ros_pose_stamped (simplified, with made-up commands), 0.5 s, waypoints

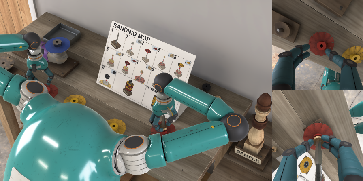R 364 -165 98, 0 -1 -100, -89 46 -1, 21, tips 0 -19 145, 12 18 146, -12 20 147. L 301 436 63, -1 1 -100, 42 -91 -1, 42, tips 0 30 146, 12 -29 147, -12 -29 147. Base. Camera -601 -761 1468, 56 42 -72, 57 -82 -3
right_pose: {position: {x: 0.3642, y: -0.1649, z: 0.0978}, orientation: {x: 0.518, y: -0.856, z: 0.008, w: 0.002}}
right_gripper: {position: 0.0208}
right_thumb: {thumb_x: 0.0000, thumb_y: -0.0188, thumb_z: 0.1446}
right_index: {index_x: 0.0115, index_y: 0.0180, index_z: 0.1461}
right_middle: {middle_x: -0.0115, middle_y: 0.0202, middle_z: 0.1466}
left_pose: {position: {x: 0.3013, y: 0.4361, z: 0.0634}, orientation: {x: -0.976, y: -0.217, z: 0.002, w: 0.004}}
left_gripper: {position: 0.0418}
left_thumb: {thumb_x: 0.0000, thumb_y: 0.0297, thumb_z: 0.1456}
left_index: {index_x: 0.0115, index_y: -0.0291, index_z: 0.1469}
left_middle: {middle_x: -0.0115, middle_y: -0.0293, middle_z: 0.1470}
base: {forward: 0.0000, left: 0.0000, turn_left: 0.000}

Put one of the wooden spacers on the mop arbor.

right_pose: {position: {x: 0.3645, y: -0.1654, z: 0.1017}, orientation: {x: 0.517, y: -0.856, z: 0.008, w: 0.001}}
right_gripper: {position: 0.0294}
right_thumb: {thumb_x: 0.0000, thumb_y: -0.0235, thumb_z: 0.1449}
right_index: {index_x: 0.0115, index_y: 0.0229, index_z: 0.1466}
right_middle: {middle_x: -0.0115, middle_y: 0.0255, middle_z: 0.1471}
left_pose: {position: {x: 0.3013, y: 0.4360, z: 0.0634}, orientation: {x: -0.976, y: -0.217, z: 0.002, w: 0.004}}
left_gripper: {position: 0.0415}
left_thumb: {thumb_x: 0.0000, thumb_y: 0.0298, thumb_z: 0.1456}
left_index: {index_x: 0.0115, index_y: -0.0297, index_z: 0.1468}
left_middle: {middle_x: -0.0115, middle_y: -0.0291, middle_z: 0.1470}
